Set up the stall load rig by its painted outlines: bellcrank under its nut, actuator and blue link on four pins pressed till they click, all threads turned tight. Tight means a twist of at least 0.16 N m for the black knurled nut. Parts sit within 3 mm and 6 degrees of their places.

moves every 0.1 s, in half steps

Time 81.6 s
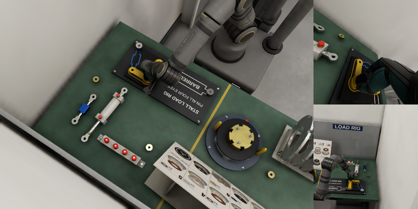C570 R502751369500600500445500584014t513520605i514557605m505537559e566665397

Rt501498500i498504500
Rt501497500i498505500
R498500499t497498500i502503500
Rt490500500i509500500
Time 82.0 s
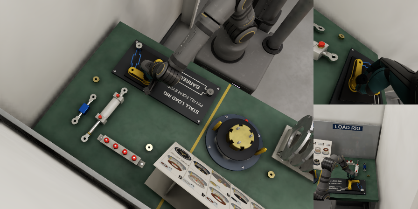C570 R502751369500600500445500584019t512517605i514562605m505537559e566665397

Rt485504500i515496500
Rt485508499i514493500
Rt492509499i507492499
Rt503512500i498488498
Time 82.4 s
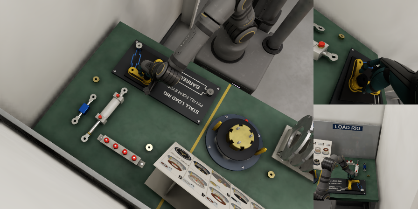C570 R502751369500600500445500584008t497525604i528554605m505537559e566665397

Rt511516499i492484496
Rt513517498i491485495
Rt515511499i493488496
Ri493488495
